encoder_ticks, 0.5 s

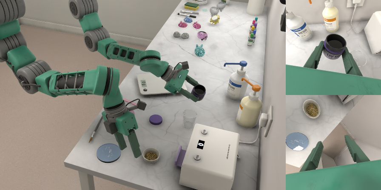R joints 18 -13 59 69 141 118 -118, 521 -400 984, 33 -10 -94, 82 -47 34, 67. L joints -29 20 2 81 125 66 4, 662 2 958, 85 10 -52, -8 -95 -32, 52. Torso joints 419. Camera 764 -996 1688, -26 75 -60, 94 34 1
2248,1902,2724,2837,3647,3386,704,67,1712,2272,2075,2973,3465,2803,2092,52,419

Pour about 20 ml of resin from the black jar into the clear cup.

2248,1902,2724,2837,3647,3386,704,67,1636,2332,2086,2893,3345,2997,1937,38,419
